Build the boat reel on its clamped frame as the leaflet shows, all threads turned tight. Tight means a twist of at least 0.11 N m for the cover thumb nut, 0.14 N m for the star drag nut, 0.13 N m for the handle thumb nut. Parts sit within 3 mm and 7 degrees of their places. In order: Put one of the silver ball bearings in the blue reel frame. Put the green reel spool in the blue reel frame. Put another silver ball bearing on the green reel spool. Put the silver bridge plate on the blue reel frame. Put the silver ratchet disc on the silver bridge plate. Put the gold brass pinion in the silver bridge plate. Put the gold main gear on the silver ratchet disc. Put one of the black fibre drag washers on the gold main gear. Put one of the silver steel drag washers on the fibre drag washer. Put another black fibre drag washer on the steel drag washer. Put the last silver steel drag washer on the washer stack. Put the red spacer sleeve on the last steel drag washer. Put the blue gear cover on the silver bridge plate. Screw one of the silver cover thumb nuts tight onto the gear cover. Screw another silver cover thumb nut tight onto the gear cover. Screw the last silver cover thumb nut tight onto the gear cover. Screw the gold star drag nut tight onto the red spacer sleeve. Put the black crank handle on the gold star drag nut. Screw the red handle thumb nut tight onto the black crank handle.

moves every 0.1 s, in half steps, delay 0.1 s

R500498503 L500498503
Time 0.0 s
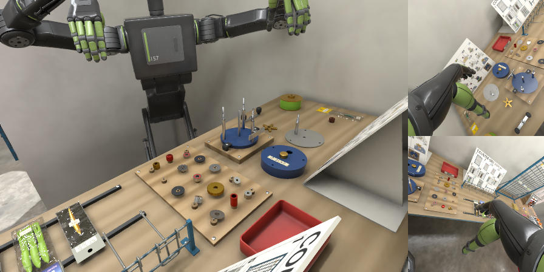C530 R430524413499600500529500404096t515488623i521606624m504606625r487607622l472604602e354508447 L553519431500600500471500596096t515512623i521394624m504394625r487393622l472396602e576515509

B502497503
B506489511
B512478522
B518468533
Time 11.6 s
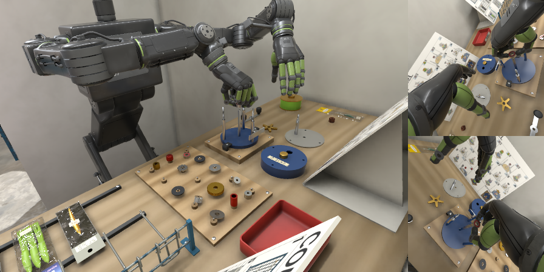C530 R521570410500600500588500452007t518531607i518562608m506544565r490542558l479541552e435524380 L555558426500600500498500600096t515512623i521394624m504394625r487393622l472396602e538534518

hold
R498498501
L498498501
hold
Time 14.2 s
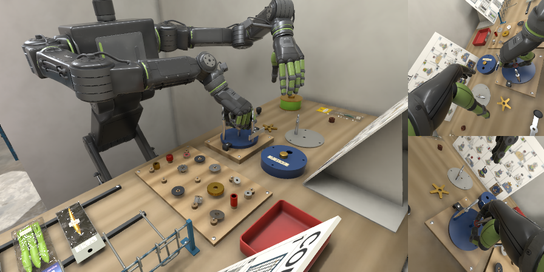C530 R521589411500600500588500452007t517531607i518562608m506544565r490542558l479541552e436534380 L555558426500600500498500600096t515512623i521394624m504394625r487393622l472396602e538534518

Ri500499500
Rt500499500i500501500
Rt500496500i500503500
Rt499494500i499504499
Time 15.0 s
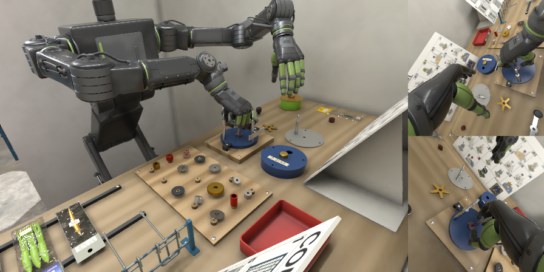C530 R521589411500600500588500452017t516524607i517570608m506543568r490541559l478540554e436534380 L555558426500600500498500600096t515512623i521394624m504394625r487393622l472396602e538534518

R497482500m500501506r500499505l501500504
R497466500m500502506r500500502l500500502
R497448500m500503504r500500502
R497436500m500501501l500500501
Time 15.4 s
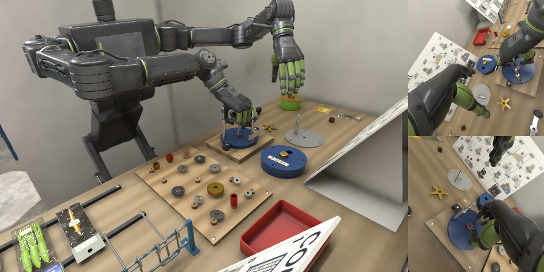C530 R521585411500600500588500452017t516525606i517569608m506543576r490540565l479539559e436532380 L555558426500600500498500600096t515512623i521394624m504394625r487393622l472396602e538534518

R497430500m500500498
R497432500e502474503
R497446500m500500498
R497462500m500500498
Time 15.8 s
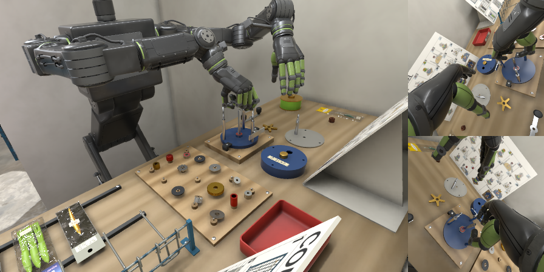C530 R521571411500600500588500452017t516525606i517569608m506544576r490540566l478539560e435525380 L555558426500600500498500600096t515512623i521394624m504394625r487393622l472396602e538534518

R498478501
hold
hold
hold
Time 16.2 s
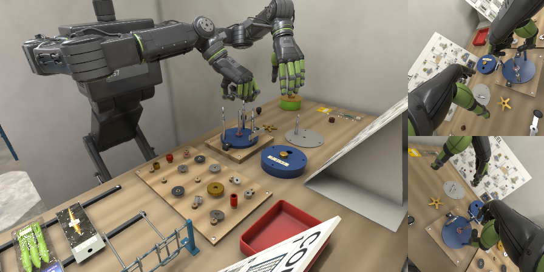C530 R521566411500600500588500452017t516525606i517569608m506544574r490540566l478539560e436522380 L555558426500600500498500600096t515512623i521394624m504394625r487393622l472396602e538534518

hold
Li501500500r500508501l500501501
Li502500500m501500500r500538496l502520507
Li502500500m502500500r502563471l505552498
Lr502553450l507562471
Lr502525452l505540452
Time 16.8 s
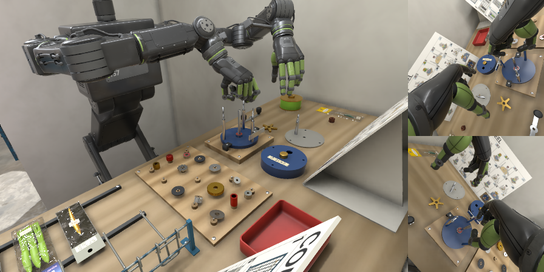C530 R521566411500600500588500452017t516525606i517569608m506544574r490540566l478539560e436522380 L555558426500600500498500600096t515512623i523395624m505394625r488448605l475435607e538534518

Lr501504474l502513464
Ll500500483
Lr500500498
R491494491 L503502510500498500500t500499500i501501500m500501500r500500498l500499497
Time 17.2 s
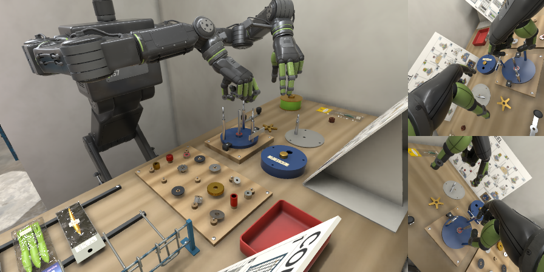C530 R521566411500600500588500452017t516525606i517569608m506544574r490540566l478539560e436522380 L555558426500600500498500600096t515512623i523394624m506394625r490460568l478462562e538534518

R484490477500498500500 L513508528500492500500
R473486460 L525516551500486500500
R463482443502496499500 L536524570500482500500
R458480432502494499500 L542528581500478500500l501500500
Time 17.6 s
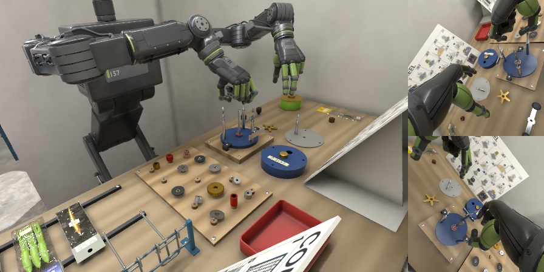C530 R518565404500600500588500453017t516525606i517569608m506544574r490540566l478539560e432522377 L559561434500600500490500600096t515511623i524396624m506395625r490460566l478461560e537535524

R454478427500494500500 L545530586500476500500
R455478429500494500500 L547532585500476500500
R458480432500494500500 L547532585500476500500
R466482443500496500500 L546532588500476500500
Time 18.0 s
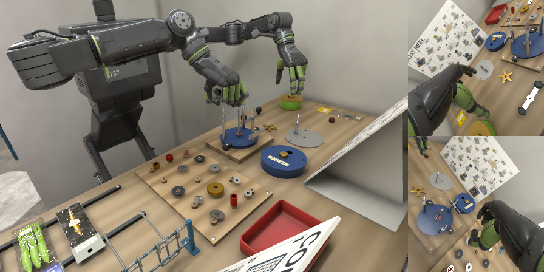C530 R508560389500600500590500457017t516525606i517569608m506544574r490540566l478539560e419521367 L569568452500600500473500596096t515511623i524396624m506395625r490460566l479461560e532534539

R475486459 L546530588502478499500
R484492477500498500500 L544530584502478499500
R490496490 L543528580500478500500
R496498498 L538524569500480500500
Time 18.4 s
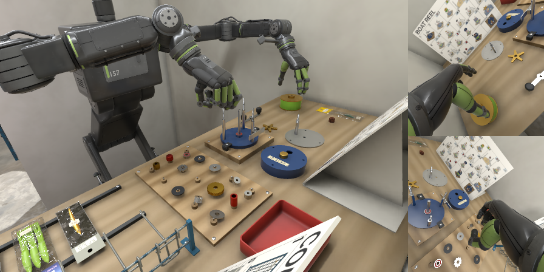C530 R504558381500600500591500459017t516525606i517569608m506544574r490540566l478539560e411521363 L580576470499600500457500590096t515511623i524396624m506395625r490460566l479461560e526530551

L526518553500486500500
L514510529500492497500
L504502512
hold
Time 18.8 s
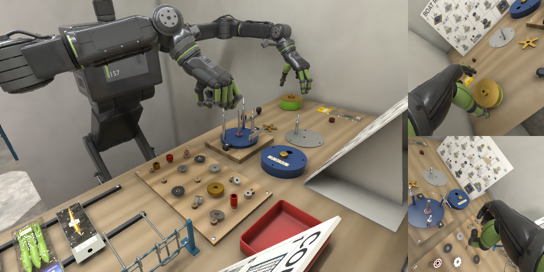C530 R504558381500600500591500459017t516525606i517569608m506544574r490540566l478539560e411521363 L586580480500600500448500586096t515511623i524396624m506395625r490460566l479461560e523528556

hold
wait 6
L497500500
L494514502
L491532501501500502500
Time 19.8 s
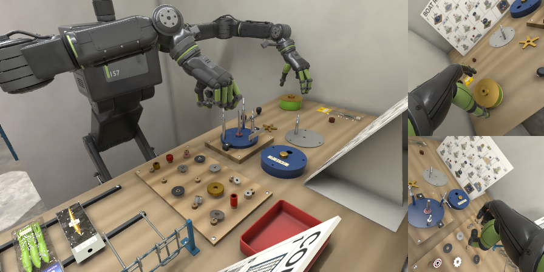C530 R504558381500600500591500459017t516525606i517569608m506544574r490540566l478539560e411521363 L586580480500600500448500586096t515511623i524396624m506395625r490460566l479461560e523528556

L493540500
L496540501
L496532501
L497520500
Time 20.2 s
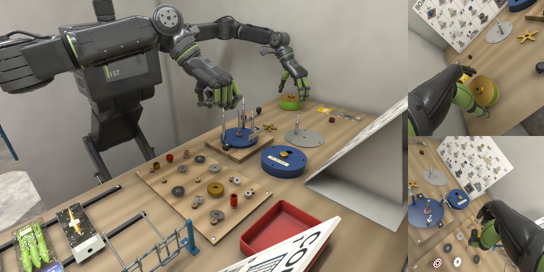C530 R504558381500600500591500459017t516525606i517569608m506544574r490540566l478539560e411521363 L585588480499600500448499586096t515511623i524396624m506395625r490460566l479461560e523529555

L497508500
hold
hold
L498496501
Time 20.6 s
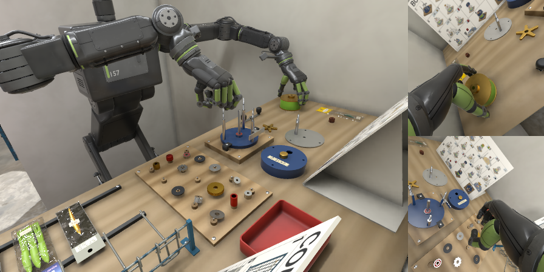C530 R504558381500600500591500459017t516525606i517569608m506544574r490540566l478539560e411521363 L585591480499600500448499586096t515511623i524396624m506395625r490460566l479461560e523529555

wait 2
Lt500490501i500508501m500507500
Li500509501m500512500
Lt500491501m500512500
Lt500494500m500505500
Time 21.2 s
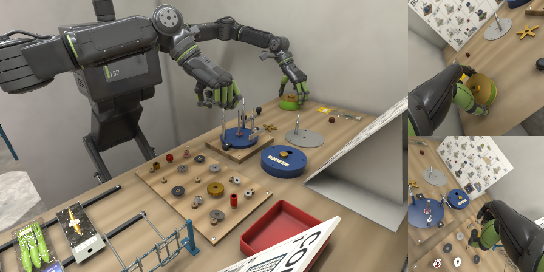C530 R504558381500600500591500459017t516525606i517569608m506544574r490540566l478539560e411521363 L585591480499600500448499586087t515504624i524402625m506401625r490460566l479461560e523529555

Lt500491501i499503501m500501500l500500499
Lt500480501i499509501m500507500r500500497l500500497
Lt501470499i499515501m500513499
Lt501470499i499515501m500515499r500500497l501500497
L497496500t501469498i499517501m500516499r500500497l501499498
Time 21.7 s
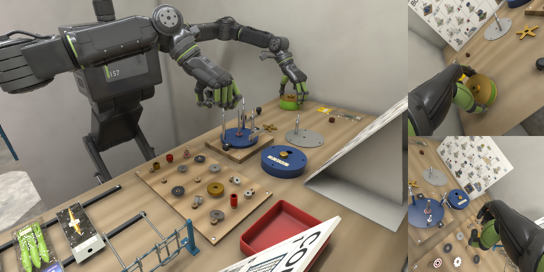C530 R504558381500600500591500459017t516525606i517569608m506544574r490540566l478539560e411521363 L585591480499600500448499586080t515499624i524405626m506404625r490460564l479461557e523529555

L497490500l501499498
L497484500r500500497l500500498
L497476500l500500498
L497472500r500499497l500500498
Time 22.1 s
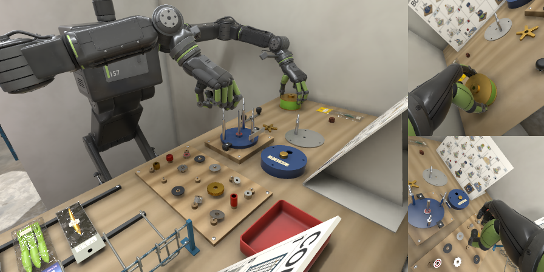C530 R504558381500600500591500459017t516525606i517569608m506544574r490540566l478539560e411521363 L585590480499600500448499586079t515499625i524405626m506404625r490460561l479460555e523529555

L497472500
L497476500r500499498l500499498
hold
hold
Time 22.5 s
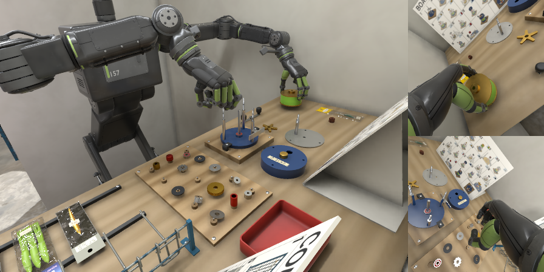C530 R504558381500600500591500459017t516525606i517569608m506544574r490540566l478539560e411521363 L585586480500600500448499586079t515499625i524405626m506404625r490459558l479460553e523528556

L496492498r500499499l500499499
L485478486500502500500
L472460471500506500500
L459442458500510500500r499499499
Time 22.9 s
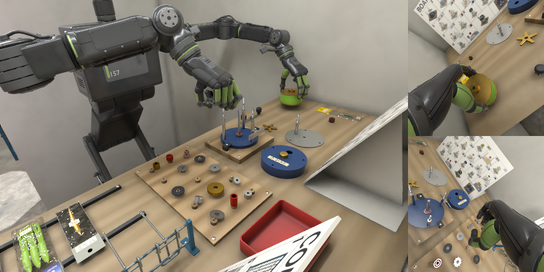C530 R504558381500600500591500459017t516525606i517569608m506544574r490540566l478539560e411521363 L584584479499600500449499586079t515499625i524405626m506404625r490458557l478458551e523528556

L450430448500510500500
L445422441500512500500
L444422440500512500500
L441428439500512500500
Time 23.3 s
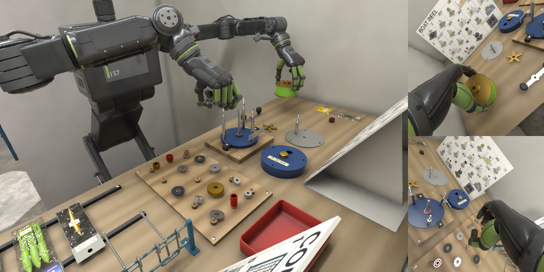C530 R504558381500600500591500459017t516525606i517569608m506544574r490540566l478539560e411521363 L574570468499600501456499590079t515499625i524405626m506404625r490458556l478458551e524529553

L439434436500512500500e528506460
L434440429498514501500e529504452
L430450427498514501500e530502443
L426464425500514500500
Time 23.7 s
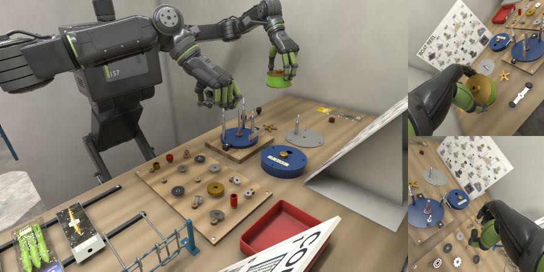C530 R504558381500600500591500459017t516525606i517569608m506544574r490540566l478539560e411521363 L561557454499600500465499594079t515499625i524405626m506404625r490458556l478458551e530530545

L425472424500514500500
L422482420500512500500
L422492420500512500500
L424496422500514500500
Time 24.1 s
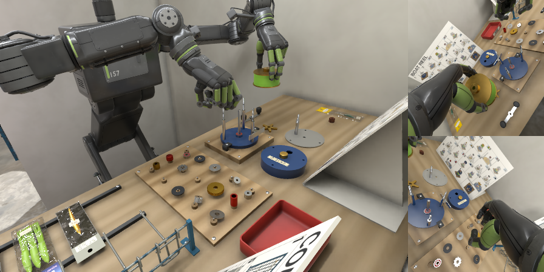C530 R504558381500600500591500459017t516525606i517569608m506544574r490540566l478539560e411521363 L545551438499600501474499597079t515499625i524405626m506404625r490458556l478458551e536532530

L424496422498514501500
L425496424498514501500
L431500429500514500500
L447508447500510500500
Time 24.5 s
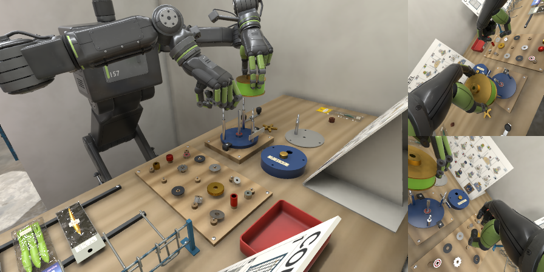C530 R504558381500600500591500459017t516525606i517569608m506544574r490540566l478539560e411521363 L529551421499600501485499599079t515499625i524405626m506404625r490458556l478458551e539533512

L468514469
L485510489
hold
hold
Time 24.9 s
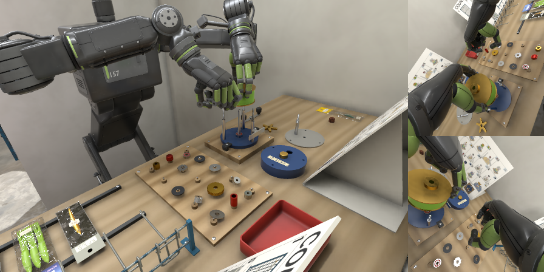C530 R504558381500600500591500459017t516525606i517569608m506544574r490540566l478539560e411521363 L522554413499600502489498599079t515499625i524405626m506404625r490458556l478458551e539535503

hold
hold
L496508501e501498504
L495522504499500498500
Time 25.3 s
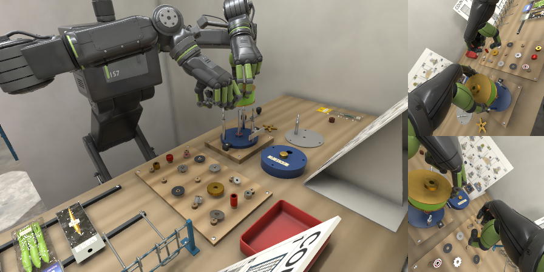C530 R504558381500600500591500459017t516525606i517569608m506544574r490540566l478539560e411521363 L522554413499600501489499599079t515499625i524405626m506404625r490458556l478458551e539535503

L496526505
L497524502
L496520501
L496516501
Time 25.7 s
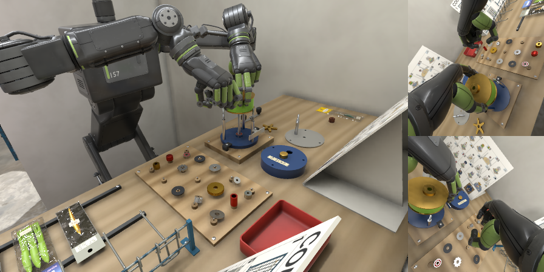C530 R504558381500600500591500459017t516525606i517569608m506544574r490540566l478539560e411521363 L521561413499600501489499599079t515499625i524405626m506404625r490458556l478458551e539537506

L497508500
hold
hold
hold
L497514502
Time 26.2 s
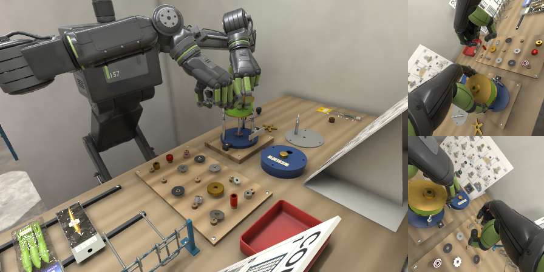C530 R504558381500600500591500459017t516525606i517569608m506544574r490540566l478539560e411521363 L521563413499600501489499599079t515499625i524405626m506404625r490458556l478458551e539538506

L497534502
L498548501
L498552501502500499500
L496552501
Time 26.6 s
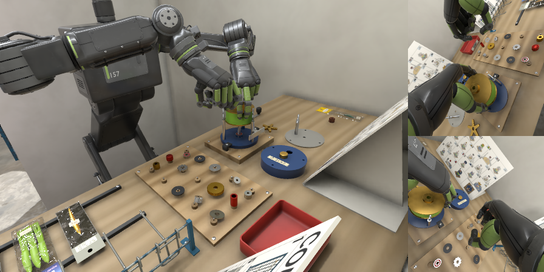C530 R504558381500600500591500459017t516525606i517569608m506544574r490540566l478539560e411521363 L522571413499600501489499599079t515498625i524405626m506404625r490458556l478458551e538541508

L496548501
L497536502
L497522502
L497508502t503470498i498517500m500517499r500499500
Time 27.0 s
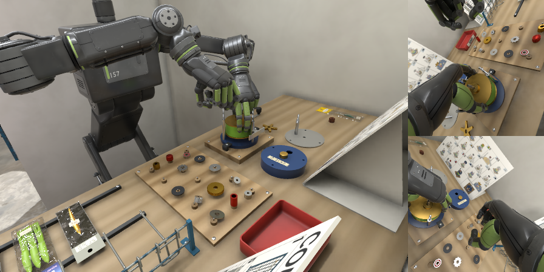C530 R504558381500600500591500459017t516525606i517569608m506544574r490540566l478539560e411521363 L522581413500600502489498599079t515498625i524405626m506404625r490458556l478458551e538546509

hold
hold
hold
L496496501t500485500i499508501m500508500
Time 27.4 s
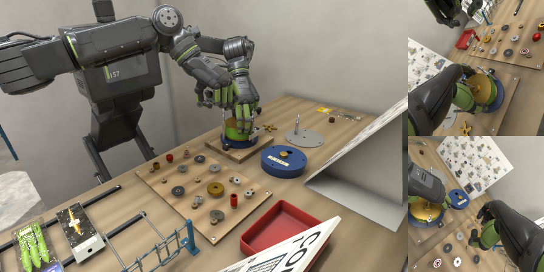C530 R504558381500600500591500459017t516525606i517569608m506544574r490540566l478539560e411521363 L522582413500600501489499599079t516498625i524405625m505404625r490457556l478458551e537546509

Lt499500500i500500501m500501500
Lt500502500i500498500m500498500
Lt500504500i500496500m500496500
Lt500508500i500494500m500494500r500501502l500501501
Lm501494500r500502505l500500503
L498498501i500499500m501499500r500501504l500501503
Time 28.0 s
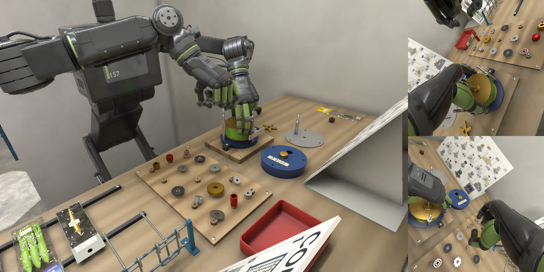C530 R504558381500600500591500459017t516525606i517569608m506544574r490540566l478539560e411521363 L521582413500600501489498599093t515506625i524397625m505398625r490458557l478459552e537546509

Li500502500r500503504l501502506
L497490500r500502504
L497476500m500501500l500500503
L497458500r500500502l500500502
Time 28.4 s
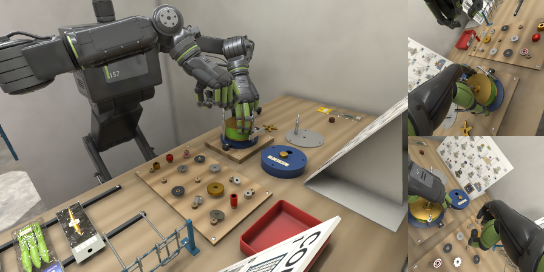C530 R504558381500600500591500459017t516525606i517569608m506544574r490540566l478539560e411521363 L521581413500600502489498599095t515508624i524399625m506398625r490461563l478461558e537546509

L497442500r500500502
L497434500e506468491
L497432500r500499501
L498440501r500499501
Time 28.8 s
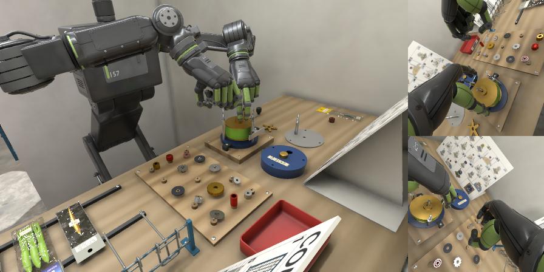C530 R504558381500600500591500459017t516525606i517569608m506544574r490540566l478539560e411521363 L521568413500600501489499599095t515508624i524399625m506398625r490461565l478461559e538541507

L497454500
L497470500
hold
hold
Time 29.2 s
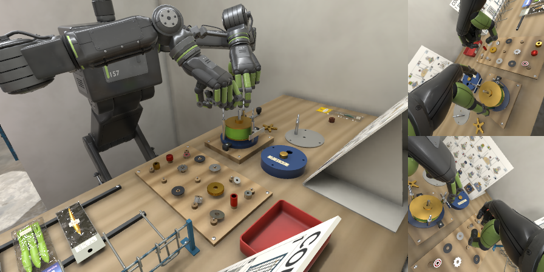C530 R504558381500600500591500459017t516525606i517569608m506544574r490540566l478539560e411521363 L521560413500600502489498599095t515508624i524399625m506398625r490460566l478461559e539537505

hold
R483516507500494500500t500498501i499501500 L515496507500498500500
R469536515500486500500 L535492514500496500500
R455558520500478500500t500498500i500501500 L555490522499492498500
R446570527502472499500 L569490527499490498500
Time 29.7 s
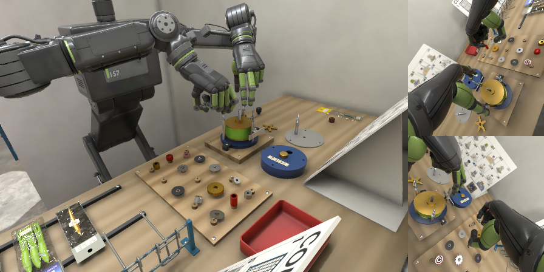C530 R501562383500600500593500464018t516524607i517570608m506544574r490540566l478539560e408523361 L525560415500600501487499599095t515508624i524399625m506398625r490460566l478461559e539537507

R442576530502470499500 L576492529500488500500
R441578531500470500500 L580494531500488500500
R441578528500470500500 L577496531499488498500
R444572528501472502500 L570496528499490498500
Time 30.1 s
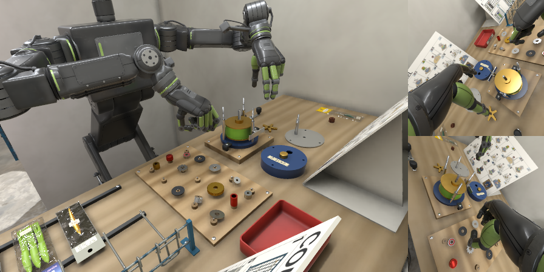C530 R489579389500600500599500485019t516523606i517571608m506544574r490540566l478539560e397533358 L542558421500600501479499598095t515508624i524399625m506398625r490460566l478461559e539536515

R456554522501480502500 L551496520500492500500
R469538515500486500500 L534498513500494500500
R483520507502492499500 L515500507
L502498503
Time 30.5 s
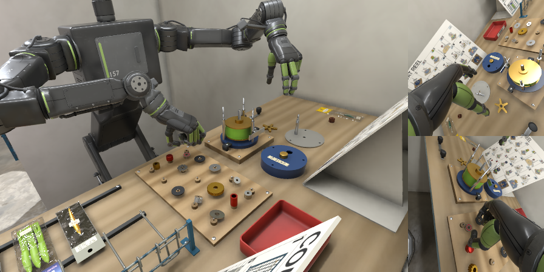C530 R480592394500600500600500501019t516523606i517571608m506544574r490540566l478539560e389539357 L554558425500600500473500596095t515508624i524399625m506398625r490460566l478461559e538536518

hold
hold
hold
R500512497
R502526496
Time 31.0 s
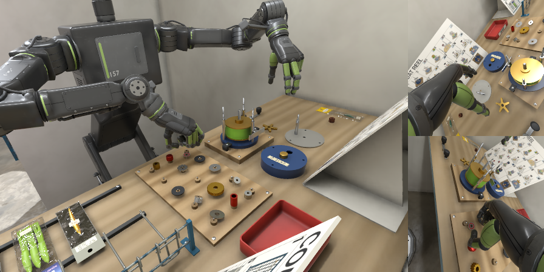C530 R480593394500600501600500502019t516523606i517571608m506544574r490540566l478539560e389540357 L555558425500600500473500596095t515508624i524399625m506398625r490460566l478461559e538536519

R500532497498500501500
R499528498
R498522501
R497516502
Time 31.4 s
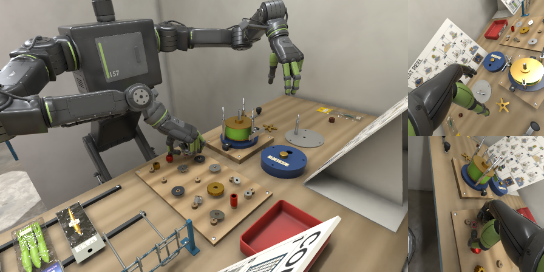C530 R480599393499600500600501502019t517523606i517571608m506544574r490540566l478539560e389543357 L555558425500600500473500596095t515508624i524399625m506398625r490460566l478461559e538536519

R496508501
hold
hold
Rt501505500i501496500
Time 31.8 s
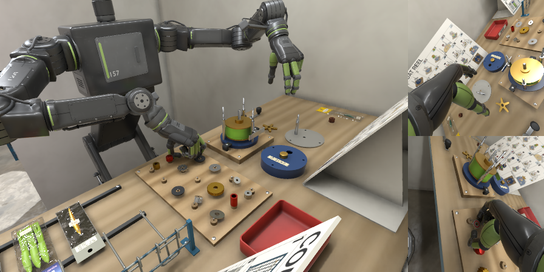C530 R480601393500600500600500502019t517523606i517570607m506544574r490540566l478539560e389544358 L555558426500600500473500596095t515508624i524399625m506398625r490460566l478461559e538536519

hold
Ri500496500
Ri500496501
R497502500i500496501
Rt500502500i500496501
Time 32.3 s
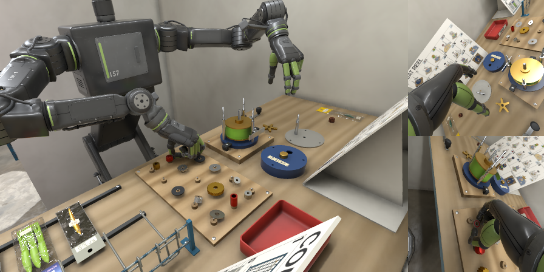C530 R480601393500600500600500502012t517528606i518566607m506544574r490540566l478539560e389544358 L555558425500600500473500596095t515508624i524399625m506398625r490460566l478461559e538536519

Rt500503500i500496500
Rt500504500i500496500
Rt500499500i500499500
Rt500502499i500498499m500500498r500500498l501500498
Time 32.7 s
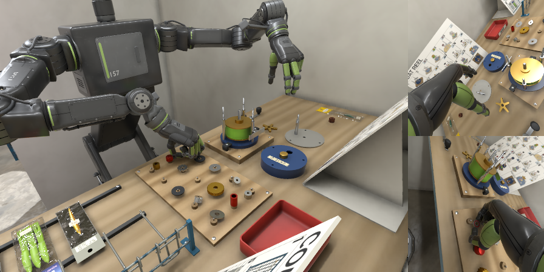C530 R481601393500600500600500502009t517530606i518563607m506544574r490540566l478539560e389544358 L555558425500600500473500596095t515508624i524399625m506398625r490460566l478461559e538536519

R496498501i500497499m500500497r500500497
R496490501t500503499m500500497l501500497
R496482501t501503499i501496499m500500497r500500497
R497478500i501495499m500500497r500500497l500500498
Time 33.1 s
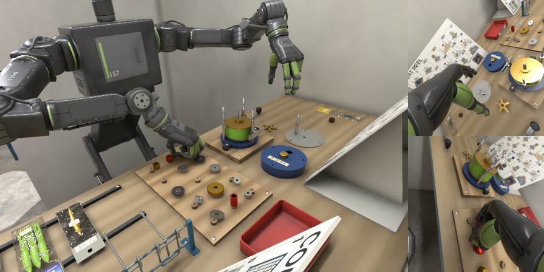C530 R480600393499600500600501502008t517530606i518563607m506544571r490540564l479539557e389544357 L555558425500600500473500596095t515508624i524399625m506398625r490460566l478461559e538536519

R497480500t500503499m500500497r500500497l500500498
R498480501m500500497r500500497l500500498
R498482501
Rm500500497r500501498l500501498
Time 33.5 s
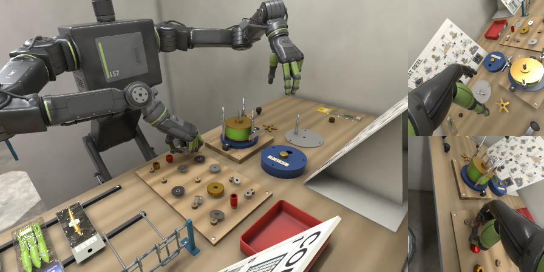C530 R480596393499600500600501502008t518531606i518562608m506544567r490540560l479540555e389542357 L555558425500600500473500596095t515508624i524399625m506398625r490460566l478461559e538536519

hold
hold
R508476504500504500500m500501499r499501499l500501499
R519452509500508500500
